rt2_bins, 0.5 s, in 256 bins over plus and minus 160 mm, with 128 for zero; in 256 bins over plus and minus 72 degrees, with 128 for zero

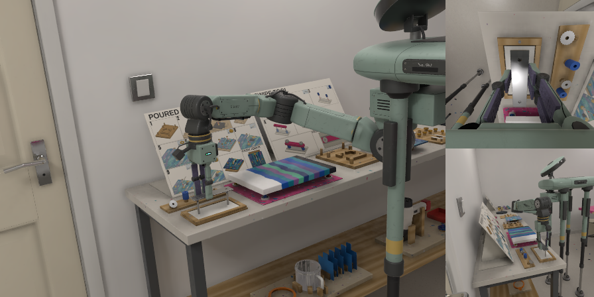R 454 527 74, 0 0 -100, 100 0 0, 31. Base. Camera -660 1100 539, 83 -48 -26, -52 -85 -9

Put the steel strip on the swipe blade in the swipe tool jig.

0 128 126 126 128 128 129 209 128 128 128
